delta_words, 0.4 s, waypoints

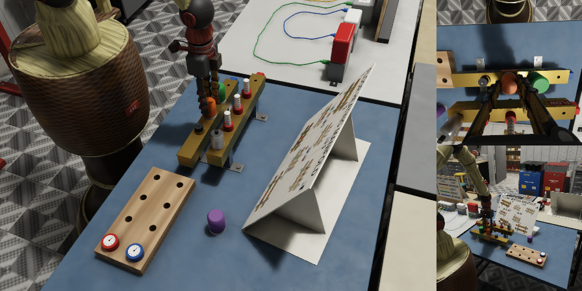R -85 739 858, 0 100 0, 39 0 92, 39. Base. Camera 859, -6 73 68, 100 8 0

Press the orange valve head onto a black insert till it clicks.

R left 1 up 2 tipaway 0 open 14 B500500500
